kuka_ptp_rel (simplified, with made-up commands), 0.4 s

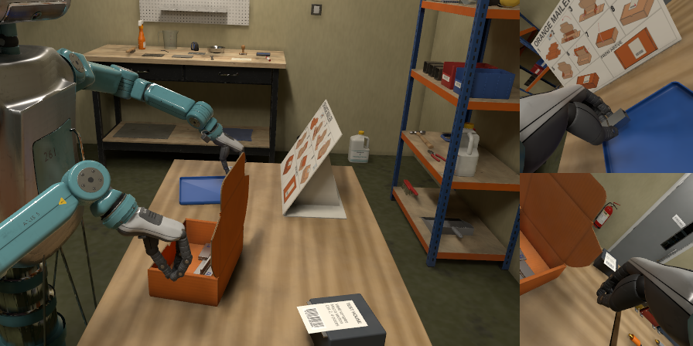R joints 19 55 -19 138 31 -80 45, 439 -268 161, 14 1 -99, 99 6 14, 0, tips 14 42 124, 22 52 125, 4 51 125. L joints 36 74 -48 95 44 -46 53, 496 492 55, 1 0 -100, -94 -34 -1, 14, tips 15 -32 124, 23 -60 126, 4 -62 125. Torso joints 317. Base. Camera 596 -995 657, 0 93 -38, 100 2 4

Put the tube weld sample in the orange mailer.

L: PTP_REL {A1 0.66, A2 -1.94, A3 0.77, A4 14.10, A5 -5.11, A6 -9.83, A7 5.11}
L: GRIP(0.2)
